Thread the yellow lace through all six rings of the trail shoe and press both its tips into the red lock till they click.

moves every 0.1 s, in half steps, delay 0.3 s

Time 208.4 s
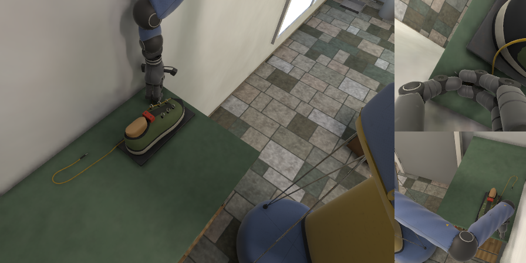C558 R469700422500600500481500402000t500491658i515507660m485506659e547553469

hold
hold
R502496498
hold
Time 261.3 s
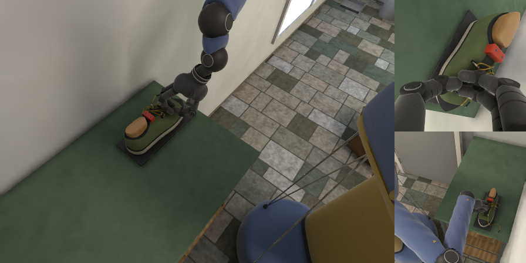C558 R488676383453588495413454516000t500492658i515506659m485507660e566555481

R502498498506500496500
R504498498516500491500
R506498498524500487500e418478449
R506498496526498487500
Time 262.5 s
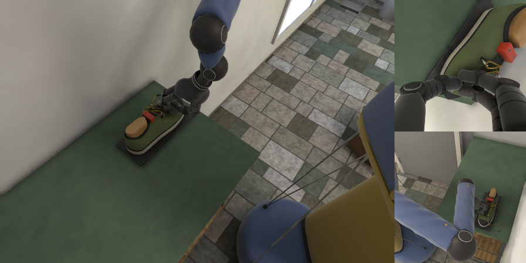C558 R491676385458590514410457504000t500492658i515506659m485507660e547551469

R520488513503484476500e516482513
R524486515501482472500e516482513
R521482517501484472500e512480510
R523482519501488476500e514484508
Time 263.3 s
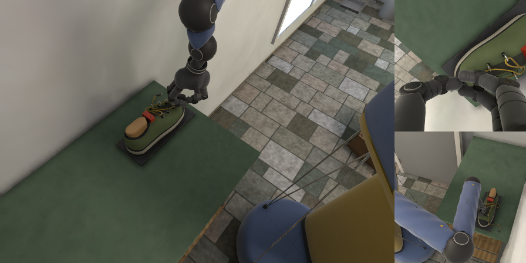C558 R500673391485598509402487484000t500492658i515506659m485507660e551543472

R531466529501498480500
R537470531502500488500
R543474535
R545476537504500498500e547486528
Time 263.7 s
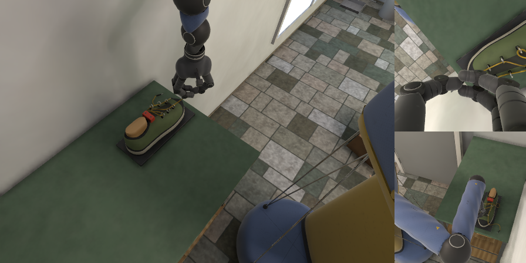C558 R506665397502600507402503482000t500492658i515506659m485507660e555539475

R545480537504500498500e541468521
R543480535504500496500e541472521
R543478535
R545480535504500496500
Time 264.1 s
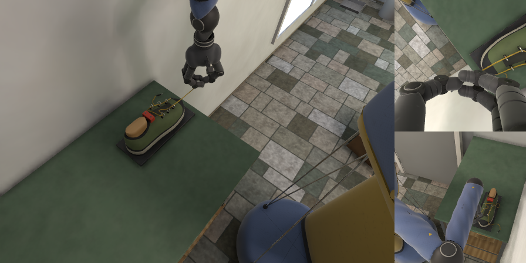C558 R515661405505599509402507482000t500492658i515506659m485507660e563537480

R547480538502500498500
R547480536498500500500
R537476527496500502500
R516468515496502504500
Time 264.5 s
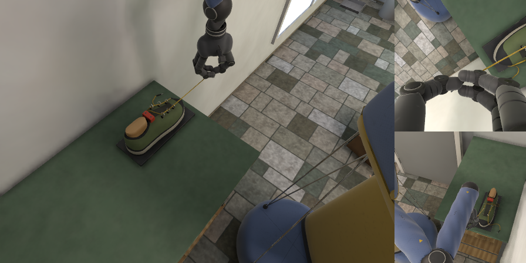C558 R524657413507599511402509482000t500492658i515506659m485507660e574533485

R490464500496502504500
R466464487498502502500
R453466478e468476489
R447468476498502500500e463474483
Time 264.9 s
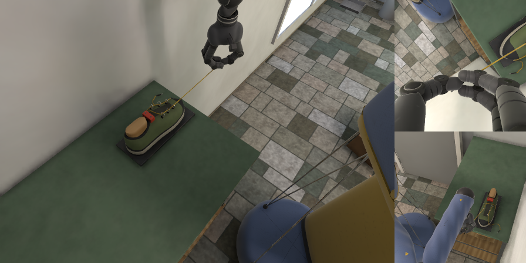C558 R530651419505600507402506482000t500492658i515506659m485507660e589535491

R445468476e463478483
R443468476498502502500e461464479
R441466474498504502500e457456475
R435462472498504502500e455462473
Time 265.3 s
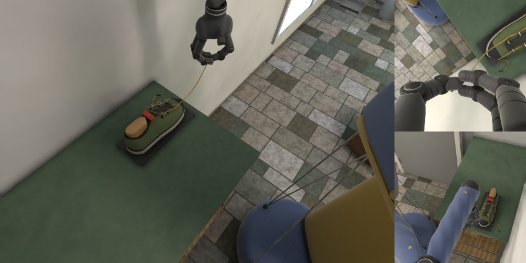C558 R519644415504600505401505484000t500492658i515506659m485507660e583531488

R433462470498504504500
R433464470498506504500
R433464472498506504500
R431464470496506504500e459480471
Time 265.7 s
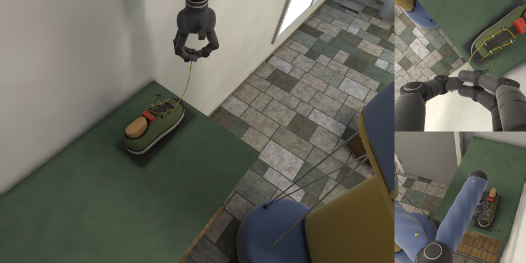C558 R505637409503600504401504486000t500492658i515506659m485507660e572522482

R427470468496508504500e455480467
R423478466496508504500e449488462
R421490465498506504500e445496460
R421498465500506502500e439496454
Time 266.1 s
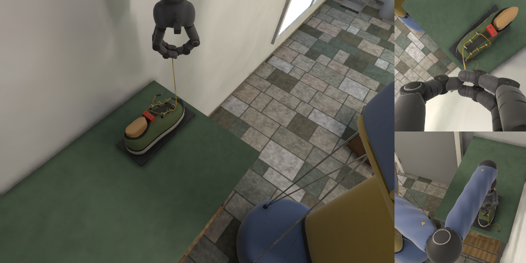C558 R489630403501600501400501491000t500492658i515506659m485507660e562517476

R423508466500508502500
R425516466500508502500
R429520468500508502500
R431526468500506502500e444514450
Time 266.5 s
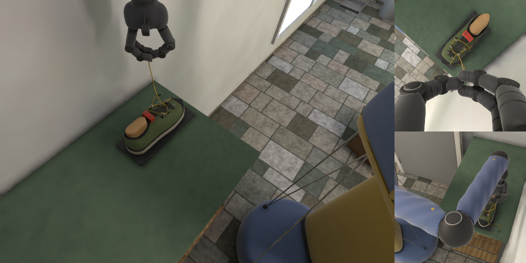C558 R471629396501600500400501496000t500492658i515506659m485507660e549513466

R449520476500504502500
R478508487
hold
hold
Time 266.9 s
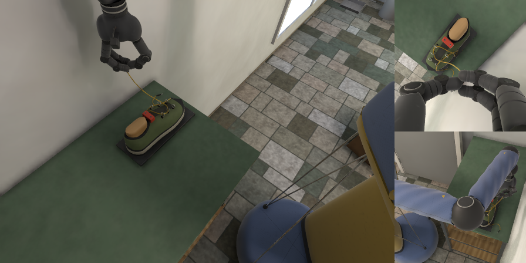C558 R454635390501600500400501502000t500492658i515506659m485507660e536515455

hold
hold
hold
R500498496
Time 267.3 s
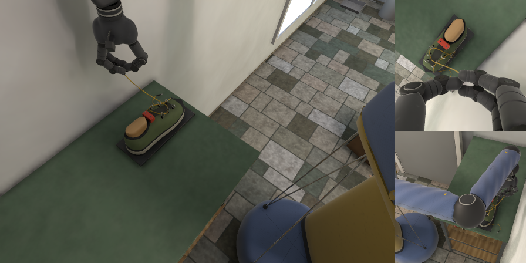C558 R453635389500600500400500502000t500492658i515506659m485507660e534516453

hold
R502496498
hold
hold
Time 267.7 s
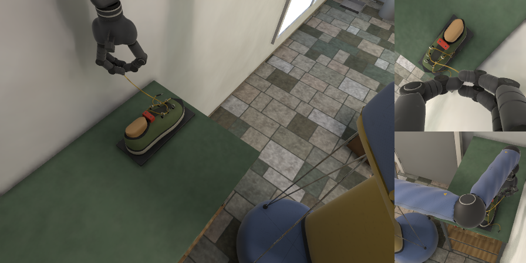C558 R453636389500600500400500502000t500492658i515506659m485507660e534516453

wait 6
R500498496
R489504484500498500500
R475512469500496500500
R467520461500494500500
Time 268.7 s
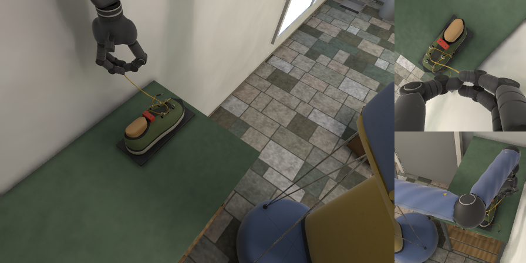C558 R453636389500600500400500502000t500492658i515506659m485507660e534516453

R463526461500494502500
R463532459500492502500
R465542461500490502500e458520451
R469556467502490502500e461532457
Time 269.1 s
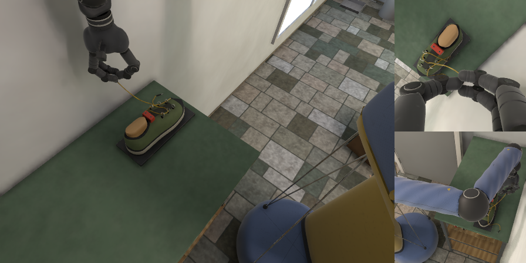C558 R447639383501600500400501499000t500492658i515506659m485507660e528518447

R475566473500492502500e465544463
R481576481500494502500e471548469
R486576488500494502500
R490574492500494502500
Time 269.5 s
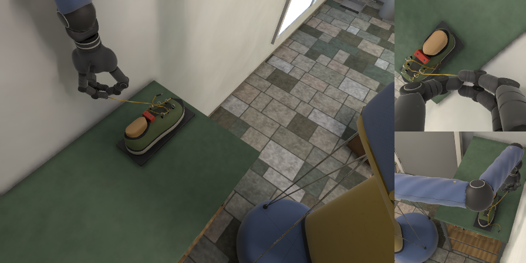C558 R439651376501600500400501492000t500492658i515506659m485507660e520523437

R494574498500496502500
R502570506500498502500e490546492
R509564516e498540502
R519558525e506538512
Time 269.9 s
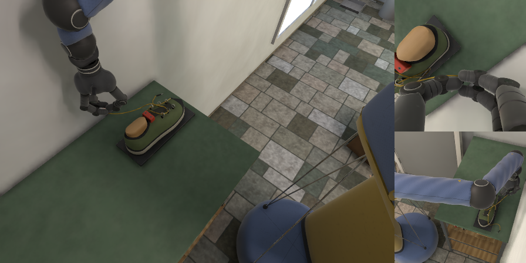C558 R435668374501600500401501487000t500492658i515506659m485507660e514532431

R525554531e511536522
R525548533
R525544533
R525540529500502500500
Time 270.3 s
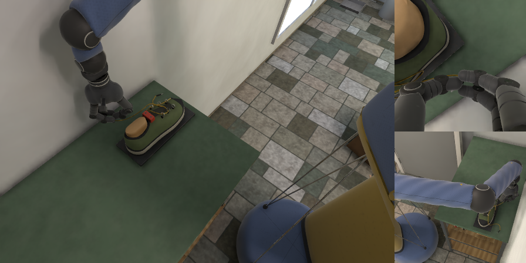C558 R437683378500600500401501487000t500492658i515506659m485507660e514541432

R523532529
R523526525500502502500
R521522521
R517518519e504512508
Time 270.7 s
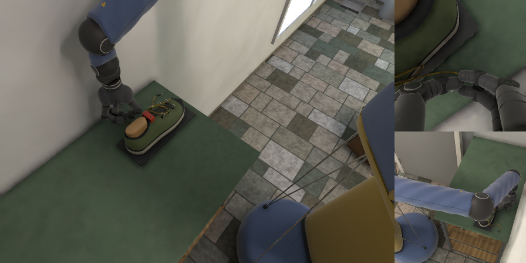C558 R442693385500600500401500488000t500492658i515506659m485507660e517547437

R514514514
R512508512
R514504512
R514500512
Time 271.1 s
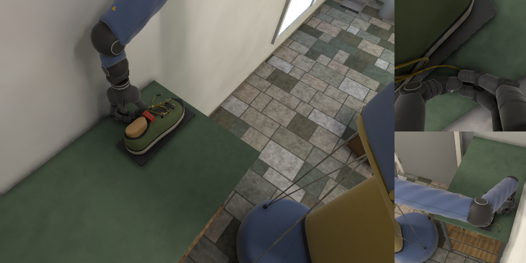C558 R446698390500600500401500488000t500492658i515506659m485507660e520549441

R512498510
R508496506
hold
hold
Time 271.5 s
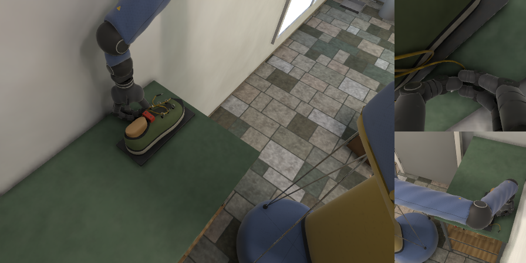C558 R449700393500600500401500488000t500492658i515506659m485507660e522550444

hold
Rt500501499m500499499
Rt500498500i500503501m500502500
Rt500494500i500507501m500506500
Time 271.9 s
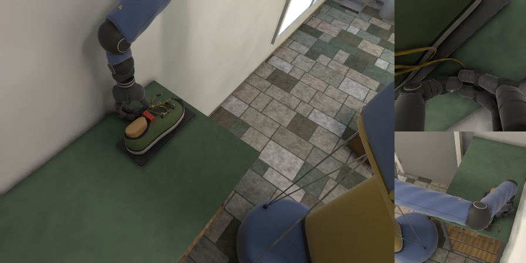C558 R449699394500600500401500488000t500492658i515506659m485507660e523550445

Rt500493500i500508501m500507500
Rt500494500
hold
hold
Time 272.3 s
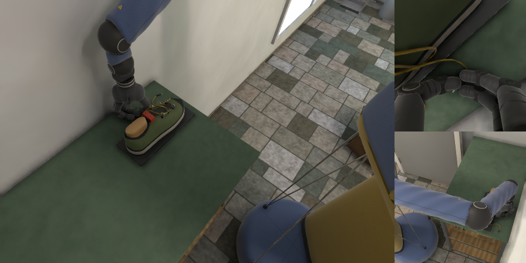C558 R449699394500600500401500488000t500489658i515509660m485510660e523550445

hold
R502492498
R502482498
R502472498500492500500
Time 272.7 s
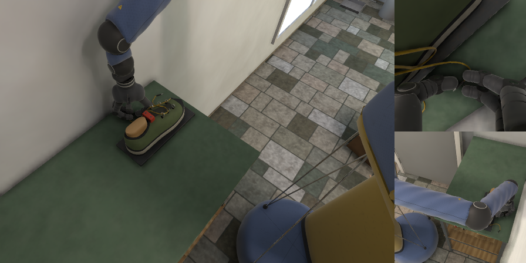C558 R449699394500600500401500488007t500484658i515514660m485514660e523550445

R502468498500476500500
R502472498500454500500e492470492
R500482498500432500500
R494488498500418500500
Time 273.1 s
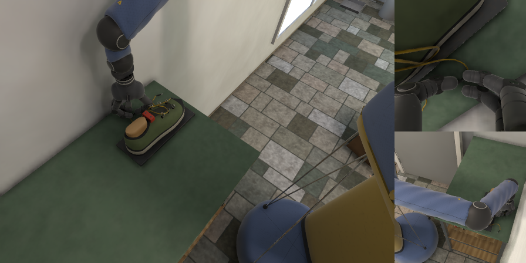C558 R449696394499600500401499483007t500484658i515514660m485514660e523548445

R496496500502412500500e481480471
R494496498502410500500
R494498498500410500500e479478467
R494500500500412500500
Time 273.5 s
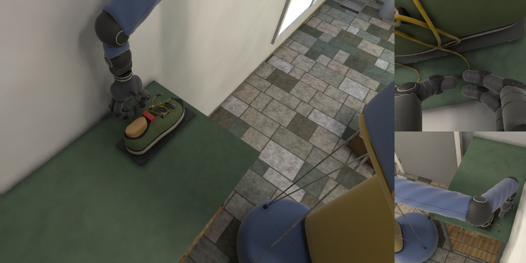C558 R448693394500600500424500435007t500484658i515514660m485514660e522542443

R498506498500412502500
R502506498500432502500e485488476
R502500500500468500500
R502496498500492500500
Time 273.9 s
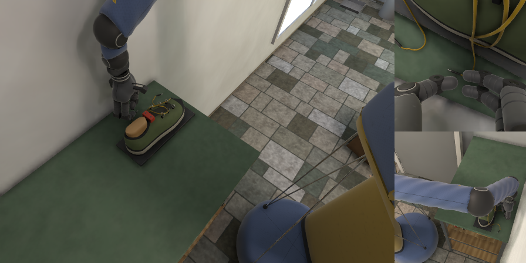C558 R446694394500600500482500402007t500484658i515514660m485514660e518535437

hold
R502496498
hold
hold
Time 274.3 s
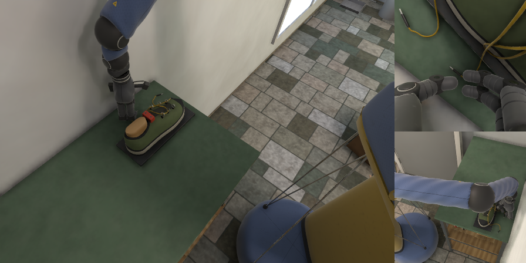C558 R447694394500600500505499400007t500484658i515514660m485514660e516532435

hold
R502496498
hold
hold
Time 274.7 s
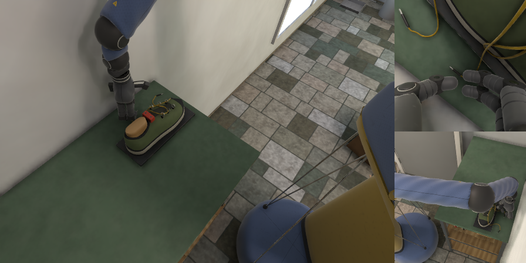C558 R446694394500600499505499400007t500484658i515514660m485514660e516532435

hold
R500504498502494500500e498518500
R496512500502488500500e494528496
R498514500500488500500e498530502
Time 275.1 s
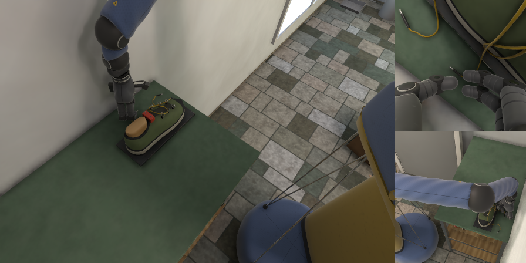C558 R446694394500600499505499400007t500484658i515514660m485514660e516532435

R500512498500492500500e500530504
R502512500500496500500e502532506
R500512498e502534506
R502510498e502532506
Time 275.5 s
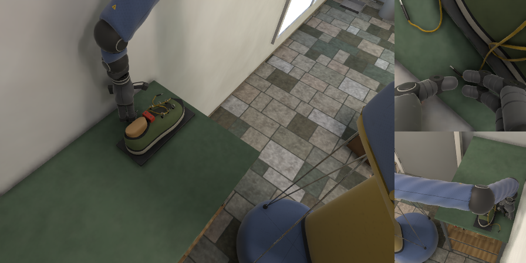C558 R446697394500600500512500401007t500484658i515514660m485514660e516536435

R502508498e500524504
Re500520502
Rt500505501i500496501m500496501
R502504500
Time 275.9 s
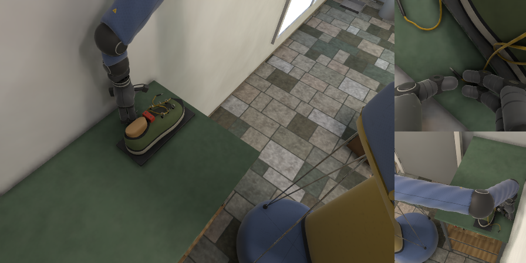C558 R446700394500600500513500401007t500484658i515514660m485514660e517541437

Rt500505501i500496501m500496501
Rt500504500i500495500m500495500
Rt500500499i500499500m500499500
Rt500503498i500497498m500496498
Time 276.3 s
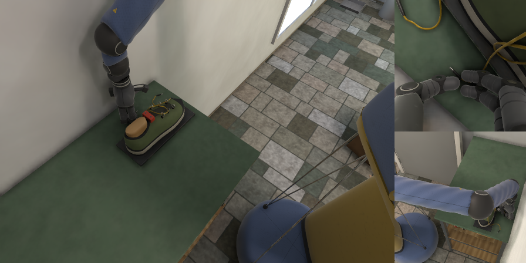C558 R446700394500600500513500401000t500489658i515510660m485511660e517542437

Rt500504498i500497498
Rt500501500i500499500m500499500
hold
hold
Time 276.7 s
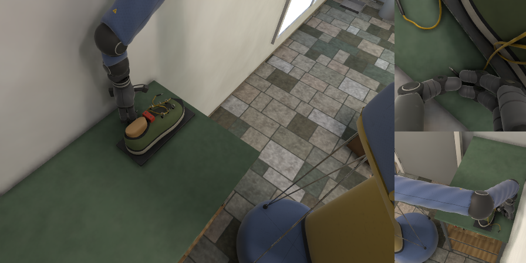C558 R445700394500600500513500401000t500491657i515508658m485507658e517543437

hold
hold
R504492498
R504482498e506506510
R502472498500502502500t500501500
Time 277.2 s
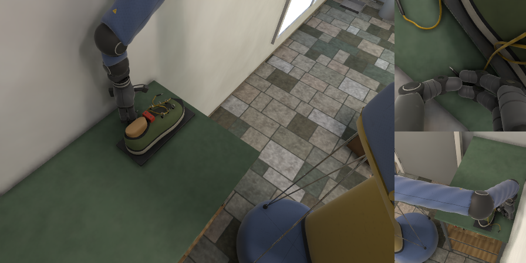C558 R445700394500600500513500401000t500492657i515508658m485507658e517543437

R502468500500506502500
R502460496500512500500i500499500e519528529
R506454496500518498500e521528531
R508450498500524498500i500498500m500499500
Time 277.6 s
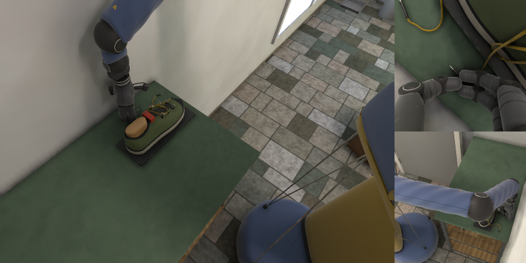C558 R446697395500600500513500401000t500491657i515507659m485507659e519542440

R508444492502526500500
R514442488502522500500
R519438485500518500500
R527442483500516498500t500502499
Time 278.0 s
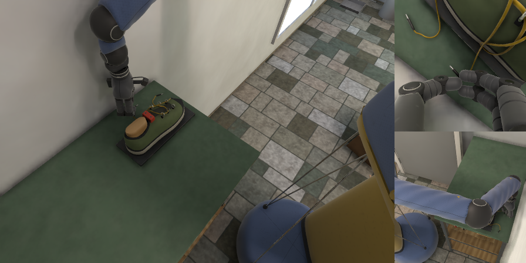C558 R446688394500600499500499400000t500492657i515507659m485507659e523543445

R533446479500514500500e515476517
R535450477498512502500e521480523
R539456475494508506500e527484527
R543464473494506508500e535494537
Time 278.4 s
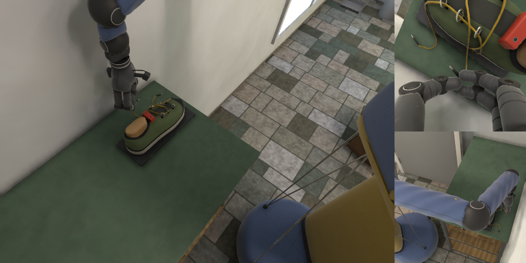C558 R450676391499600500485500401000t500491658i515507660m485507659e527538449

R545472471492504512500e541504541
R547484471485500520500e560510558
R551492474481496525500e580524575
R547492483481494531500
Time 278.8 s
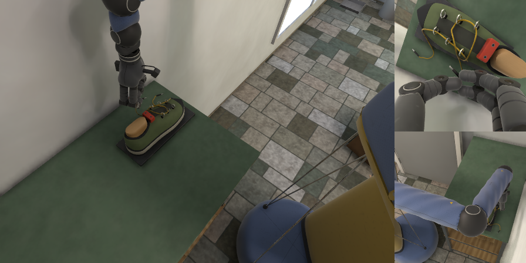C558 R458667386495600497478496403000t500492657i515507660m485507659e533534456

R544500495483496533500
R544506505483498535500
R540504511483498535500
R538506515481500533500
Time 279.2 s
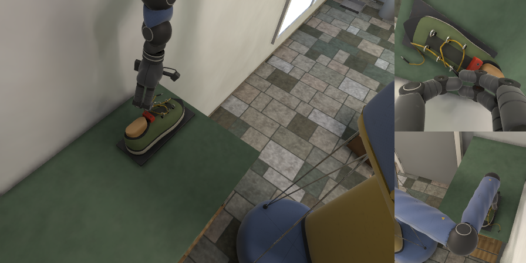C558 R467664381477596486482481403000t500492657i515507660m485507659e549537470

R534508515477502533500
R530510515475502531500
R526510515475502531500
R522510515477500529500
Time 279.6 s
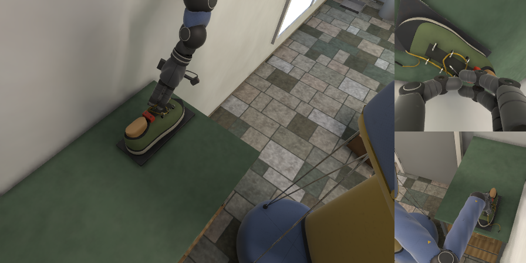C558 R476666383454585475489467406000t500492657i515507660m485507659e573547485

R520510515479500523500
R512506510487500516500
hold
hold
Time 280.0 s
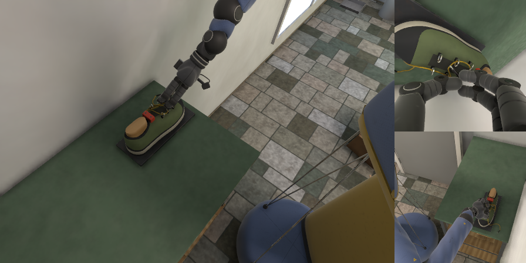C558 R481668385438569463496450414000t500492657i515507660m485507659e594555493

hold
hold
hold
R502498500
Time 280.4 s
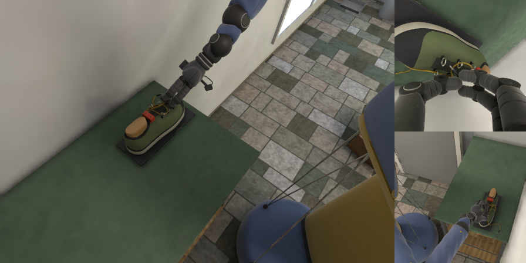C558 R482669387433562459500445416000t500492657i515507660m485507659e598557494

hold
hold
R500492498502502496500e506506502
R498484498504502492500
